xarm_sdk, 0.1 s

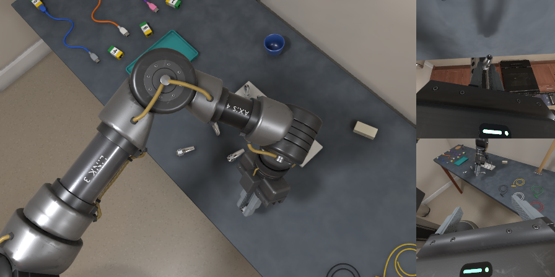R 498 -35 323, -4 86 -50, 100 8 5, 110. L 403 448 76, -38 -46 -80, 56 -81 20, 15. Camera 444 253 1038, -13 34 -93, 99 5 -12
right.set_servo_cartesian([497.6, -35.1, 322.8, 174.6, -59.7, 99.0])
right.set_gripper_position(850)
left.set_servo_cartesian([403.0, 448.5, 75.8, 166.4, 34.1, 26.7])
left.set_gripper_position(114)

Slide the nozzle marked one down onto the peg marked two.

right.set_servo_cartesian([497.3, -35.2, 322.9, 174.6, -59.7, 99.1])
left.set_servo_cartesian([402.4, 468.2, 82.8, 159.4, 27.7, 27.1])
left.set_gripper_position(70)
